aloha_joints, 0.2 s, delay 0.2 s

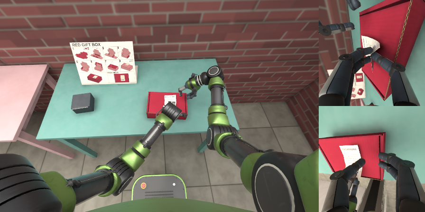R joints 10 25 69 56 -97 90, 625 -185 128, 3 28 -96, -7 -96 -28, 30, tips 0 -24 146, 12 23 147, -12 23 146. L joints -41 10 87 -8 -84 32, 558 -94 111, 81 -13 -58, -57 9 -82, 0, tips 0 6 144, 12 -6 146, -12 -6 146. Torso joints 736. Base. Camera 101 -4 906, 50 -2 -86, -4 -100 0
[-0.715, 0.169, 1.521, -0.136, -1.468, 0.552, 0.00, 0.000, 0.006, 0.144, 0.012, -0.006, 0.146, -0.012, -0.006, 0.146, 0.174, 0.444, 1.204, 0.985, -1.690, 1.576, 0.24, 0.000, -0.024, 0.146, 0.012, 0.023, 0.147, -0.012, 0.023, 0.146, 0.736, 0.000, 0.000, 0.000]

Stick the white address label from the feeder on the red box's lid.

[-0.713, 0.169, 1.522, -0.134, -1.468, 0.546, 0.00, 0.000, 0.001, 0.142, 0.012, -0.001, 0.143, -0.012, -0.001, 0.144, 0.085, 0.447, 1.215, 0.891, -1.627, 1.643, 0.24, 0.000, -0.024, 0.145, 0.012, 0.023, 0.146, -0.012, 0.024, 0.146, 0.736, 0.000, 0.000, 0.000]
